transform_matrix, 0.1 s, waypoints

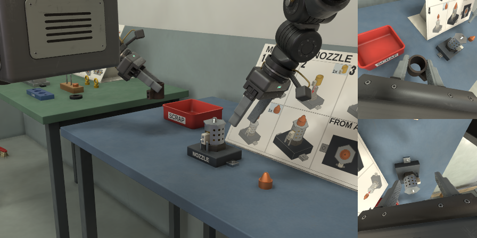R 502 -160 128, -16 48 -86, -99 -7 15, 78. L 569 178 148, 45 -65 -62, -82 -57 0, 38. Base. Camera -269 -645 395, 72 64 -28, 66 -75 -1
right matrix: -0.011 -0.987 -0.162 0.502 -0.876 -0.069 0.478 -0.160 -0.483 0.148 -0.863 0.128; gripper: 0.078
left matrix: 0.353 -0.821 0.449 0.569 -0.506 -0.571 -0.646 0.178 0.787 0.001 -0.617 0.148; gripper: 0.038
base: 0.000 0.000 0.000

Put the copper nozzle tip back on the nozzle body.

right matrix: -0.223 -0.973 -0.060 0.476 -0.964 0.211 0.162 -0.216 -0.145 0.094 -0.985 0.110; gripper: 0.052
left matrix: 0.353 -0.821 0.449 0.568 -0.506 -0.571 -0.646 0.178 0.787 0.001 -0.617 0.148; gripper: 0.000
base: 0.001 0.000 0.001
